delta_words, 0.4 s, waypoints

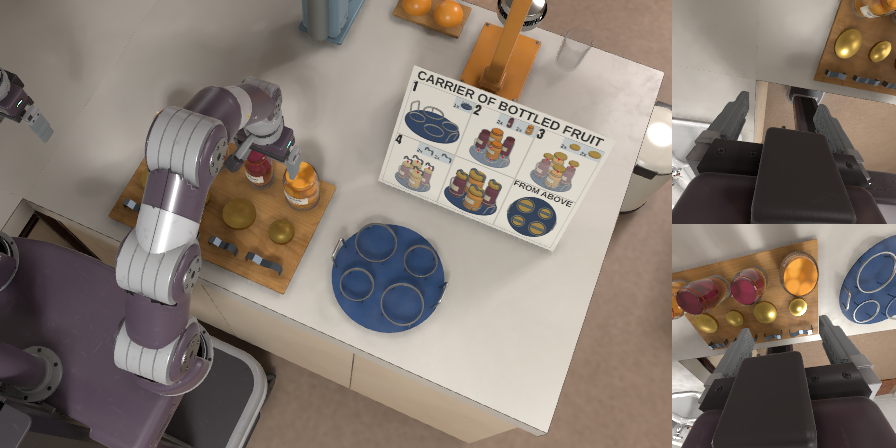R -132 1196 595, -1 100 -1, 91 0 -41, 94. L -605 1147 651, 0 100 0, 91 0 -41, 94. Base. Camera 2330, 0 93 36, 100 0 0

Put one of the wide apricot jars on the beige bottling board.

R right 54 down 94 away 25 cw 1 L right 0 tipaway 0 B500500500
